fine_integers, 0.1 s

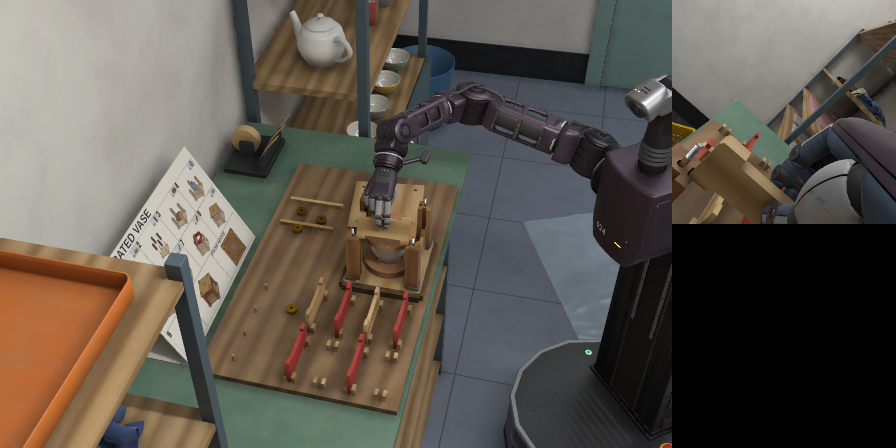R 595 -181 206, 21 27 -94, 57 75 34, 3, tips 12 31 105, 20 47 105, 5 48 106, -8 36 47, -18 35 42. Base. Camera 1174 1102 1468, -25 -70 -67, -93 37 -4
59478,-18146,20629,9649,28317,4914,338,1204,3145,10493,1971,4732,10519,457,4752,10567,-807,3580,4677,-1841,3531,4250,0,0,0

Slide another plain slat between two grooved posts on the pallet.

59925,-17505,20687,9843,29015,2546,0,1371,4486,10018,1843,4060,10260,445,4217,10337,-817,3553,4711,-1818,3533,4249,18,2,-1
